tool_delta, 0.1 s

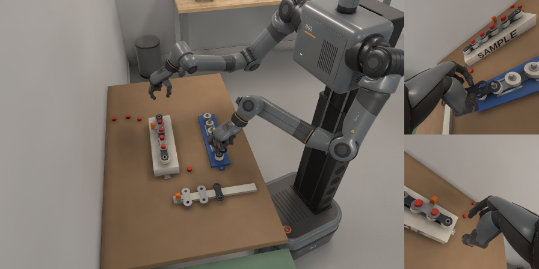R -195 860 1154, 0 100 2, -100 0 -8, 27, tips 17 16 123, 26 76 125, 6 44 75, -13 40 67. L 63 932 903, 0 100 0, 94 0 35, 9, tips 17 -28 108, 25 -62 109, 6 -45 65, -13 -42 58. Base. Camera 1012, -1 69 72, 100 2 0

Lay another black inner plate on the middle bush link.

R500500500500500500500t500500500i500501500m500500500r500500499 L553505500500500500491t501492497i499508495m500500498r500499499 B500500500
